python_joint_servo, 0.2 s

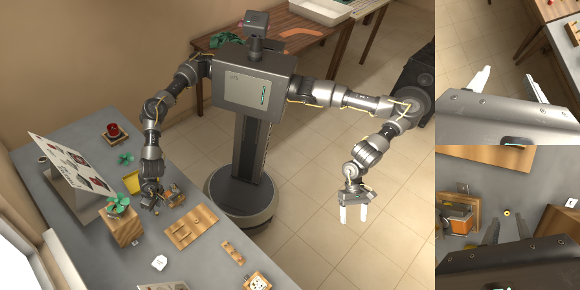R joints 89 10 -118 47 -68 18 -137, 663 -216 51, 0 0 -100, 100 -2 0, 34. L joints -29 100 12 122 -55 -33 -29, 447 573 156, 50 29 -82, 50 -87 0, 73. Torso joints 742. Base. Camera 1200 288 1216, -63 -25 -73, -38 92 1
right.servo_j([1.554, 0.168, -2.062, 0.820, -1.184, 0.313, -2.398])
right.gripper.move(0.034)
left.servo_j([-0.507, 1.751, 0.218, 2.134, -0.955, -0.572, -0.510])
left.gripper.move(0.073)
torso.move(0.742)
base.move(0.000, 0.000, 0.000)

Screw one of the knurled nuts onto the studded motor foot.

right.servo_j([1.510, 0.150, -2.080, 0.775, -1.151, 0.314, -2.408])
base.move(0.000, 0.000, 0.001)
